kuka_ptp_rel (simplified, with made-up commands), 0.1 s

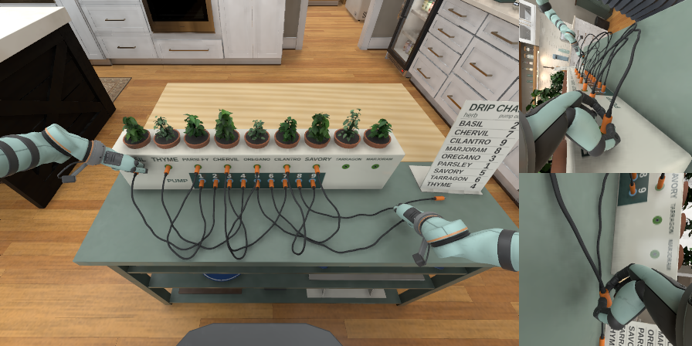R joints 41 80 -81 105 4 -47 71, 456 -442 811, 30 -55 -78, 87 49 -1, 2, tips 15 29 90, 15 49 92, 5 38 53. L joints 71 66 -95 59 -33 59 26, 573 365 891, 47 -7 -88, 14 99 0, 4, tips 18 -28 90, 16 -50 92, 5 -38 52. Torso joints 285. Base. Head 0 45. Camera 116 0 1410, 65 0 -76, 0 -100 0

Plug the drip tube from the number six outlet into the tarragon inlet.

R: PTP_REL {A1 1.92, A2 0.61, A3 -0.91, A4 0.70, A5 0.24, A6 3.65, A7 -3.71}
R: GRIP(0.1)
L: PTP_REL {A1 0.32, A2 2.49, A3 0.00, A4 4.21, A5 0.37, A6 -2.97, A7 2.17}
L: GRIP(4.4)
